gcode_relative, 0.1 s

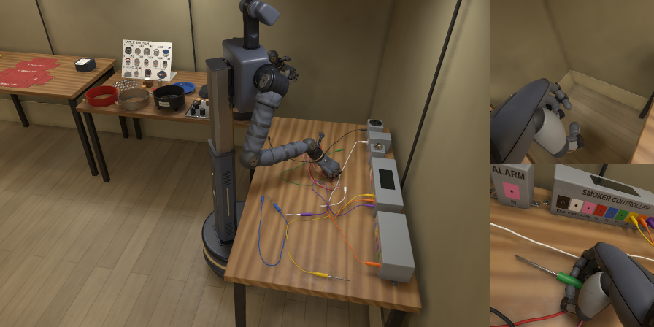R 362 -322 846, 27 20 -94, 62 -79 1, 5, tips 18 29 106, 19 55 108, 6 43 74, -10 40 66, -21 39 60. L 441 350 1024, 14 -31 -94, -91 -42 0, 12, tips 17 -27 107, 17 -66 108, 6 -44 74, -10 -40 66, -21 -39 60. Base. Camera -518 -1590 2032, 25 76 -60, 95 -32 -1

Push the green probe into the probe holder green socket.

T1 G91 G1 X0.0 Y0.0 Z0.0 A0.0 B0.0 C0.0 S0.0
T1 M100 (thumb) 0.5 4.0 -1.1
T1 M100 (index) 1.0 -3.6 -1.5
T1 M100 (middle) -0.3 -0.5 -1.5
T1 M100 (ring) 0.0 0.0 -1.5
T1 M100 (little) -0.4 0.5 -2.3
